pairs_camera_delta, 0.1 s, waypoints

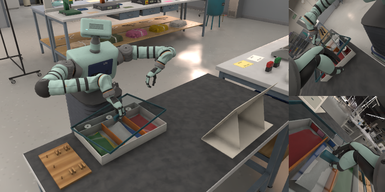R -134 106 1298, 6 85 52, 62 37 -69, 12, tips 14 26 104, 26 48 105, 2 53 105. L 42 -68 1499, 0 87 50, 78 -31 54, 17, tips 12 -24 104, 18 -54 105, 3 -55 105. Base. Camera 856, 0 -87 -50

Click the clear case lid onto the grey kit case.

R: position x=+0 y=+1 z=+1 rotation rx=-0.1 ry=-0.4 rz=-0.3 grip=-12 thumb thumb_x=+4 thumb_y=+30 thumb_z=-14 index index_x=-9 index_y=-14 index_z=-6 middle middle_x=+1 middle_y=-9 middle_z=-4 | L: position x=+0 y=+0 z=-1 rotation rx=+0.1 ry=-0.2 rz=+0.5 grip=-1 thumb thumb_x=+0 thumb_y=+0 thumb_z=+0 index index_x=+0 index_y=+0 index_z=+0 | base forward=+0 left=+0 turn_left=+0.0
